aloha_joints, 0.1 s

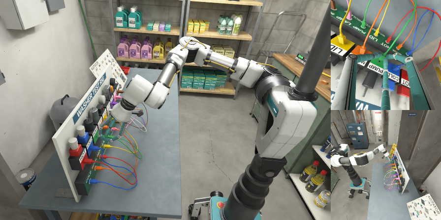R joints 108 15 -107 98 70 -68 -8, 711 86 204, 50 8 -86, -15 99 0, 5, tips 0 -19 198, 3 1 199, -4 1 200. Torso joints 298. Base. Camera 395 642 783, 10 -81 -57, -99 -16 6
[1.893, 0.253, -1.868, 1.719, 1.223, -1.187, -0.140, 0.03, 0.000, -0.019, 0.198, 0.003, 0.001, 0.199, -0.004, 0.001, 0.200, 0.298, 0.000, 0.000, 0.000]

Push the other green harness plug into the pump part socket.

[1.887, 0.235, -1.864, 1.678, 1.234, -1.186, -0.155, 0.26, 0.000, 0.007, 0.188, -0.034, -0.020, 0.176, 0.034, -0.020, 0.176, 0.298, 0.000, 0.000, 0.000]
